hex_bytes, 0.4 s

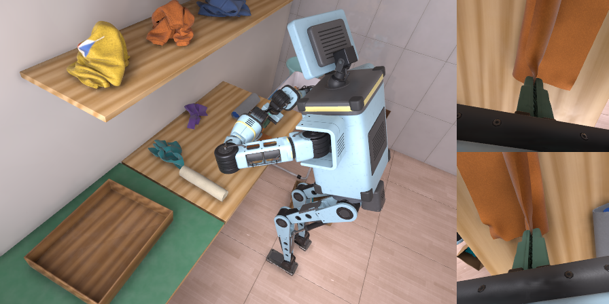R 307 1064 1326, -21 97 15, -77 -26 59, 2. L 184 1064 1162, -20 97 14, 77 25 -59, 2. Base. Camera 1149, 7 69 72, 99 -10 0

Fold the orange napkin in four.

80376C80E7D67FE800F9C7FF8A982083C7FC7FEFB2800800800
